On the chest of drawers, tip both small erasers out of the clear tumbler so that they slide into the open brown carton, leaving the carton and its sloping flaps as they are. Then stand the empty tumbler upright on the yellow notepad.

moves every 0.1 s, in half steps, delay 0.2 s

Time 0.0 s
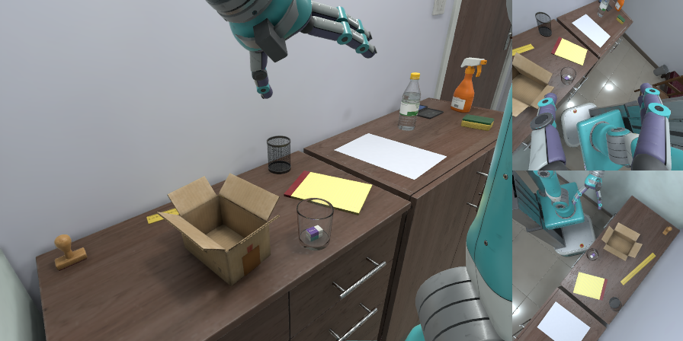C530 R515521342550563560586457474106t500437622i510562623m490562623e549502296

hold
R502500501
R505502503498498501500
R510504508494492502500
R514508513488488503500
R520512522485484506500
R526518528484480508500
R527524532484476510500
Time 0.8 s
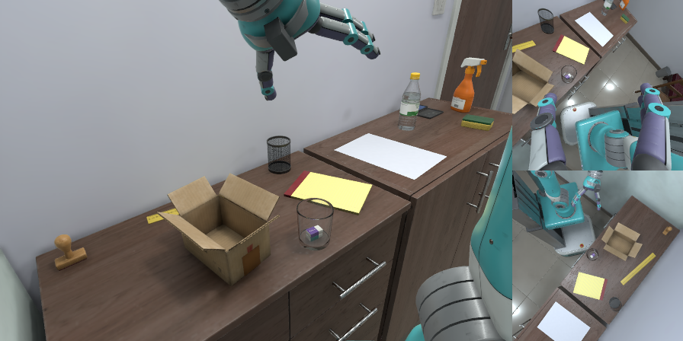C530 R517522344545567559588457482106t500437622i510562623m490562623e554502295

R528530534482474511500
R526534535483472513500
R527538532485472514500
R527542530488472516500
R524548527488470516500
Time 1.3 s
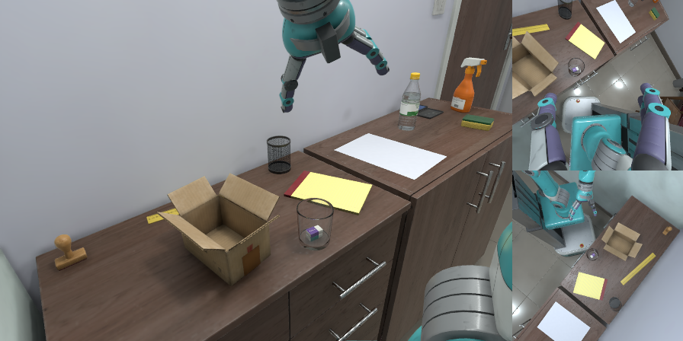C530 R524530352525580555593465508106t500437622i510562623m490562623e564504286

R521552525490470515500
R521554523491472515500
R519556524494472516500
R519558524494474516500
R519560524496476516500
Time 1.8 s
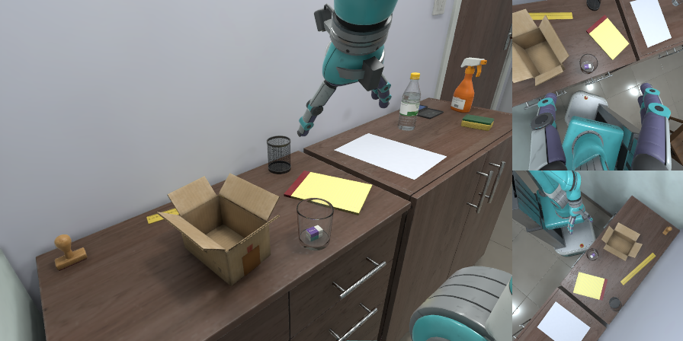C530 R530544359500586550592480534106t500437622i510562623m490562623e562506274

R518560522500478515500
R516558523502480514500
R516554523503482512500
R516552521503482512500
R513552519503484512500
